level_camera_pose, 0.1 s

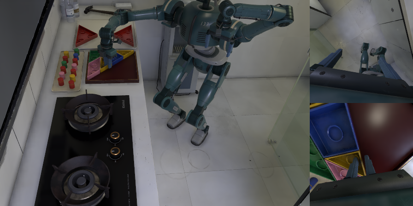R -220 985 1400, 0 100 0, 78 0 -62, 21. L 350 727 1209, 0 100 0, -78 0 62, 110. Base. Camera 1021, 4 67 74, 100 -6 0
R445746600500600500578500438021 L587682552500600500422500562110 B500500500

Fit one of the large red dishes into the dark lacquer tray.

R445745600500600500578500438021
